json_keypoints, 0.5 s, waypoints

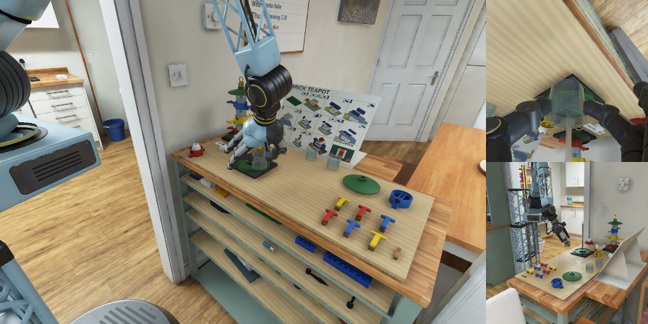R 530 -364 122, 41 21 -89, -47 88 -1, 44, tips 0 -35 175, 30 95 176, 0 32 177, -30 106 171. Camera -103 -609 471, 79 38 -48, 44 -90 1
{"arm": {"points": [480.0, -388.9, 228.5, 544.5, -391.9, 122.5, 514.7, -335.8, 121.9], "thumb": [0.0, -34.8, 175.2], "index": [30.3, 95.0, 176.2], "middle": [0.0, 32.0, 177.4], "ring": [-30.3, 105.8, 171.4]}}

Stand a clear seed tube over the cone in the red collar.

{"arm": {"points": [515.8, -269.4, 241.3, 573.7, -257.8, 134.0, 545.5, -218.3, 134.0], "thumb": [0.0, -20.8, 172.2], "index": [30.3, 95.4, 175.9], "middle": [0.0, 9.9, 171.4], "ring": [-30.3, 102.2, 173.0]}}
